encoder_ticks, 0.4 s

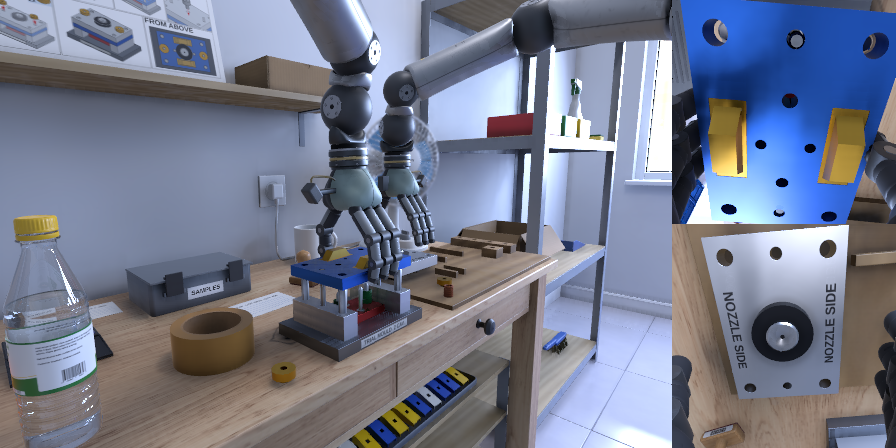R joints 106 25 -127 79 -63 19 -34, 620 -215 860, 0 0 -100, -100 4 0, 126, tips 0 -76 145, 23 74 146, 0 74 147, -23 74 146. L joints 106 16 -117 98 -64 13 -9, 510 56 865, -3 -2 -100, 100 -1 -2, 103, tips 0 62 145, 23 -59 147, 0 -59 147, -23 -59 147. Torso joints 694. Base. Camera 116 492 1017, 69 -70 -15, -71 -70 -2
3251,2330,608,2946,1328,2266,1666,126,0,-76,145,23,74,146,0,74,147,-23,74,146,3249,2226,712,3166,1317,2194,1947,103,0,62,145,23,-59,147,0,-59,147,-23,-59,147,694,0,0,2048

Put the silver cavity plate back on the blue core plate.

3251,2331,608,2947,1329,2265,1667,126,0,-76,145,23,75,146,0,74,147,-23,74,146,3248,2230,712,3168,1318,2192,1945,89,0,16,140,23,-31,147,0,-33,147,-23,-34,147,694,0,0,2048
